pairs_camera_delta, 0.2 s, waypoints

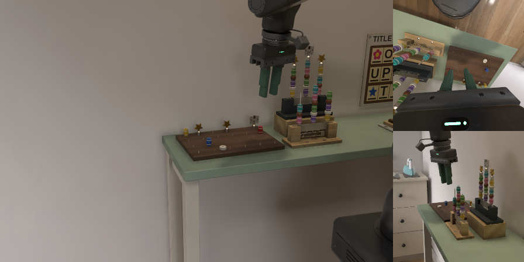R 181 -101 1105, -6 90 43, -80 21 -56, 25. Camera 1262, -1 -95 -33

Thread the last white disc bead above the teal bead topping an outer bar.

position x=-39 y=+30 z=-1 rotation rx=-1.9 ry=-10.4 rz=-4.7
